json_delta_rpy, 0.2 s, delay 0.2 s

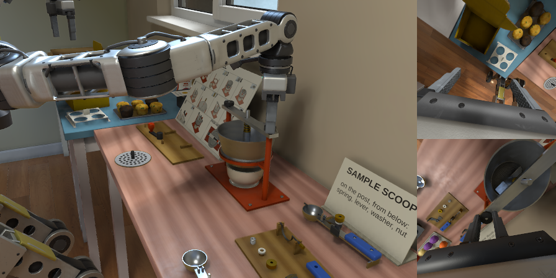R 500 -490 199, 0 0 -100, 73 68 0, 26. L 380 420 299, 0 0 -100, 16 -99 0, 110. Base. Camera -92 -1003 494, 58 71 -39, 78 -63 1

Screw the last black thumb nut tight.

{"right": {"rotation": {"roll": 0.0, "pitch": 0.0, "yaw": -7.7}, "grip": 0.00}}
